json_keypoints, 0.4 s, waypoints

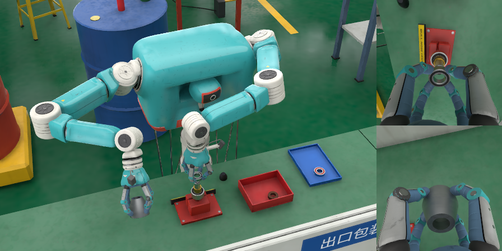R 507 -351 217, 58 -9 -81, -72 -53 -45, 52, tips 0 -31 122, 32 0 122, 0 34 123, -32 0 123. L 399 -129 178, 0 -1 -100, 68 74 0, 30, tips 0 22 122, 21 0 122, 0 -21 123, -22 0 122. Base. Camera 1435 -474 1304, -73 23 -64, 32 95 -4
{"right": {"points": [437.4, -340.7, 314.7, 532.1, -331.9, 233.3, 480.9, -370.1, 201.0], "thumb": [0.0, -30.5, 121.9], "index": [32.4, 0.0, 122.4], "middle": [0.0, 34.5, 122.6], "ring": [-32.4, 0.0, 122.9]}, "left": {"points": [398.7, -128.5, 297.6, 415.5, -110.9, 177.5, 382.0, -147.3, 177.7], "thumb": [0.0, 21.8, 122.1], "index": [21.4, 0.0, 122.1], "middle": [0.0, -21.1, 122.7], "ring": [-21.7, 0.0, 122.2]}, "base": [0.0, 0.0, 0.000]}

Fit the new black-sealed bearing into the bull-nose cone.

{"right": {"points": [436.8, -340.5, 316.0, 526.3, -335.6, 231.4, 485.6, -366.0, 205.7], "thumb": [0.0, -1.4, 107.9], "index": [-12.6, 5.0, 92.4], "middle": [0.0, -12.4, 92.1], "ring": [12.6, 5.0, 91.9]}, "left": {"points": [397.5, -128.5, 269.8, 409.3, -116.4, 149.7, 385.8, -141.9, 149.8], "thumb": [0.0, -9.2, 100.3], "index": [-19.5, 0.0, 88.3], "middle": [0.0, 21.5, 85.5], "ring": [20.1, 0.0, 86.7]}}
